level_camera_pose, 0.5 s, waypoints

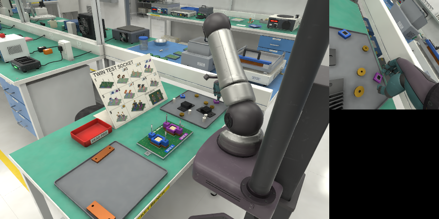R 325 624 1161, 9 100 0, -2 1 100, 39, tips 15 21 124, 21 75 125, 4 77 125, -12 77 122, -27 78 109. Base. Camera 680, 1 53 85, 100 -1 0
R581656540509600500498501600039t500500500i500500500m500500500r500500500l500500500 B500500500

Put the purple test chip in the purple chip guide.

R581662540509600500498501600043t500497500m500499500
